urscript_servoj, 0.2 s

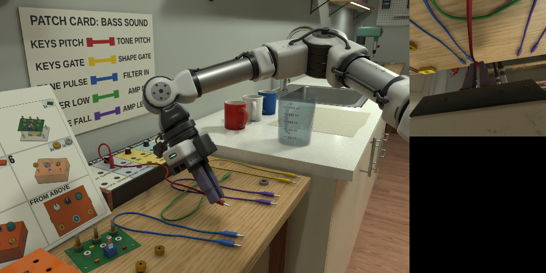R joints 45 108 -101 100 132 -99 46, 631 31 35, -56 -1 -83, 6 -100 -2, 9. Torso joints 617. Base. Camera 338 546 342, 50 -81 -30, -85 -52 0
servoj([0.7861, 1.8905, -1.7634, 1.7423, 2.3060, -1.7308, 0.8087])
rq_move(234)
set_torso([0.617])
set_base([0.000, 0.000, 0.0000])

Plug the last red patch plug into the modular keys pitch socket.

servoj([0.8102, 1.9474, -1.6434, 1.7207, 2.2051, -1.6695, 0.7531])
rq_move(255)
set_base([0.000, 0.000, 0.0001])
